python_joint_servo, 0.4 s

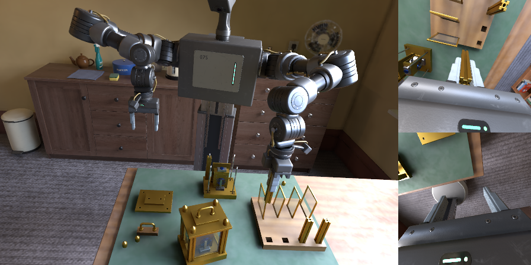R joints 118 36 -113 135 -70 11 -6, 399 -238 238, 0 0 -100, 20 -98 0, 80. L joints 109 26 -119 83 -72 19 68, 598 261 218, 0 0 -100, 98 21 0, 18. Torso joints 751. Base. Camera 1280 122 765, -86 -13 -50, -19 98 7
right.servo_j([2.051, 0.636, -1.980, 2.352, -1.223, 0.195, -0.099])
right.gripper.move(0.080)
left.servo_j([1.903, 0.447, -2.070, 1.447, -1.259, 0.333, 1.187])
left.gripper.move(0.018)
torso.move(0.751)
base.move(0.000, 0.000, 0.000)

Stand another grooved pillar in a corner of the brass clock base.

right.servo_j([2.050, 0.638, -1.981, 2.353, -1.222, 0.191, -0.100])
left.servo_j([1.970, 0.320, -1.996, 1.688, -1.244, 0.345, 1.551])
left.gripper.move(0.000)
torso.move(0.752)
